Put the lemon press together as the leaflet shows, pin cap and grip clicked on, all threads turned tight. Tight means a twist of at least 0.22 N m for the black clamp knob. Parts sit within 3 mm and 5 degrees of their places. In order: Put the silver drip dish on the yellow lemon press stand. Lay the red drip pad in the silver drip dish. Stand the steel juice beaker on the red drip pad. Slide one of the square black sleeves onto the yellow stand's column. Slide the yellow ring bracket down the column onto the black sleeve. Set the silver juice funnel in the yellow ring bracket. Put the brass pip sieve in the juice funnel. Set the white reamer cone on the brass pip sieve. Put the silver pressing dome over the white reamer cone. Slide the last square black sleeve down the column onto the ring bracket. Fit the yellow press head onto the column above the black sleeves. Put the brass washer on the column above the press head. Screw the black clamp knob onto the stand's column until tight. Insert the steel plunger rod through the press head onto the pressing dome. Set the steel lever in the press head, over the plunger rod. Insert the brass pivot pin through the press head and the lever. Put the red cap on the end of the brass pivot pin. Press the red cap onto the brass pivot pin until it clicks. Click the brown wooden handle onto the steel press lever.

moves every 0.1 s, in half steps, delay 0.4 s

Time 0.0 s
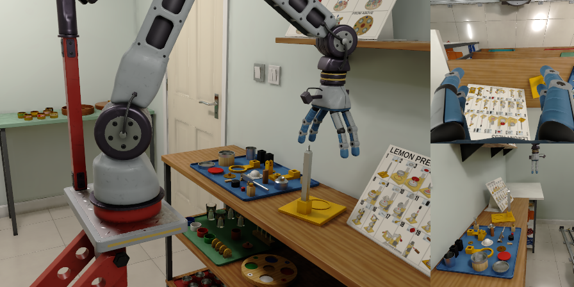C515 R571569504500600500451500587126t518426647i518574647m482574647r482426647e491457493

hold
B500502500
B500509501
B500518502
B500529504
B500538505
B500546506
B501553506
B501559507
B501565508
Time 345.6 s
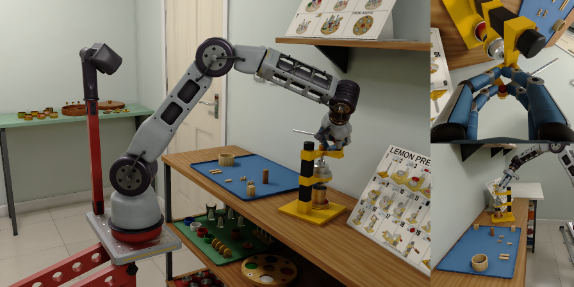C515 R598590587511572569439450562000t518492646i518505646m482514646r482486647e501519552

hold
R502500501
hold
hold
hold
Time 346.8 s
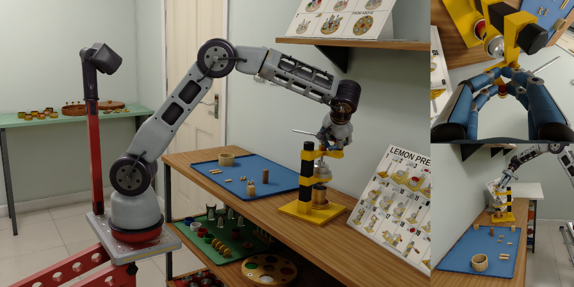C515 R600590589511572569439450562000t518492646i518505646m482514646r482486647e502519552

hold
R499496496
R500492492
R498488488
R498486486
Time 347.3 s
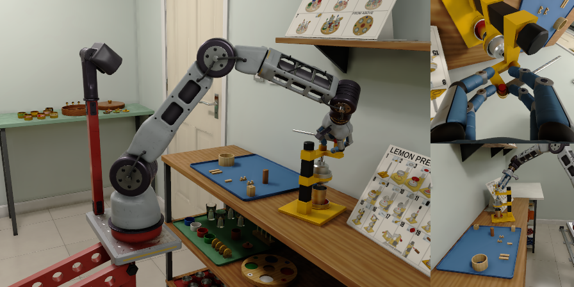C515 R600590589512572569439450562024t518479647i518519647m482520646r482480646e502519552

hold
R499496496
hold
hold
hold
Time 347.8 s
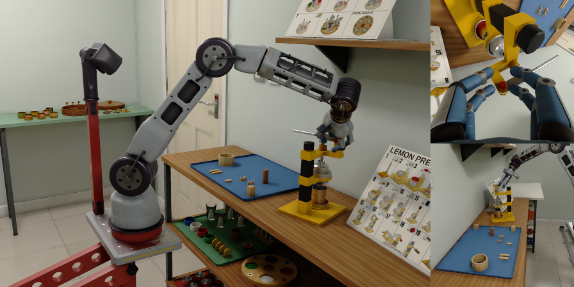C515 R599588587512572569439450562027t518479647i518521647m482521646r482479647e501519552

R504492505492512502500t500497500i500503500m500504500r500497500
R506482513485526505500t500493500i500507500m500507500r500493500
R508474519475542508500t500491500i500510500m500510500r500490500
R512476517471552509500t500489500i500511500m500511500r500489500
R512476519469558507500t500489500i500511500m500512500r500489500
R512478517468560505500t500489500i500512500m500512500r500488500
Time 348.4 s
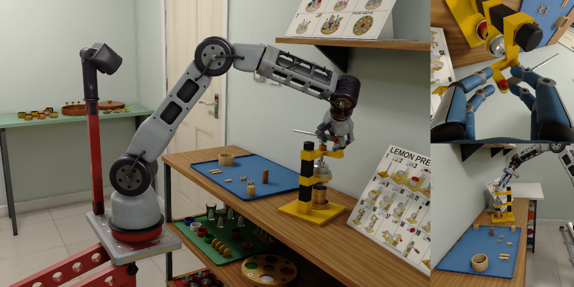C515 R600587586514574566443452567030t518477647i518523647m482523646r482477647e500518552

R512478517469562501500t500489500i500512500m500512500r500488500
R511480515470562499500t500491500i500510500m500509500r500490500
R507486517472562496500m500506500
R507492517470562492500
R506496519472562490500
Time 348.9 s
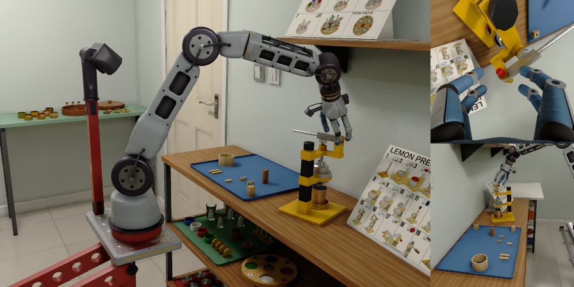C515 R603582590533588535483469594064t518460647i518539647m482539647r482461647e490512560

R505500517473562487500
R503504516475562487500
R502506514478560488500
R502508512484550490500
R501506510489538493500
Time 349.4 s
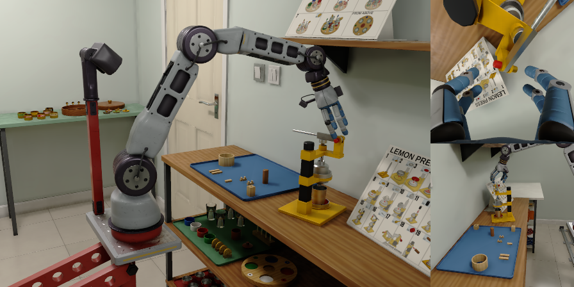C515 R605579593545589492533492594078t518453647i518547647m482547647r482453647e487511570

R499504504493522496500
R501504502498510499500
R499500498500502500500
hold
hold
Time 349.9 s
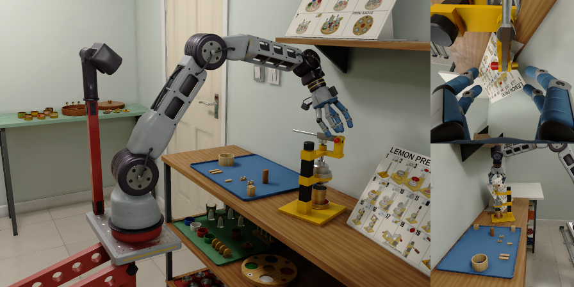C515 R606580595542582461568499573078t518453647i518547647m482547647r482453647e493517581

R506514494t500504500i500497500m500496500r500503500
R513528488t500507500i500494500m500493500r500507500
R515532487t500510500i500490500m500490500r500510500
R510520491t500511500i500489500m500489500r500511500
R505510496t500511500i500489500m500489500r500511500
Rt500511500i500489500m500488500r500512500
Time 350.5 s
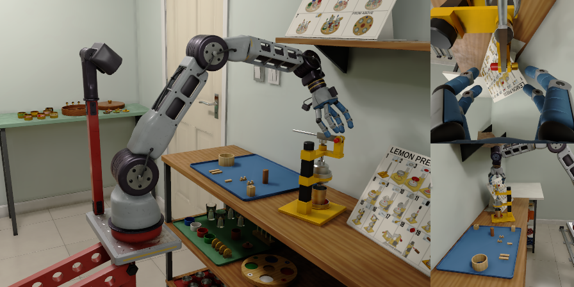C515 R606580595541582460570500572077t518453647i518547647m482546647r482453647e495518582

Ri500500499m500489500r500512500
Rt500508498i500488497m500491498r500509498
Rt500518494i500470491m500479492r500521492
Rt500528488i500454481m500466483r500533483
Rt500532486i500452478m500469483r500531483
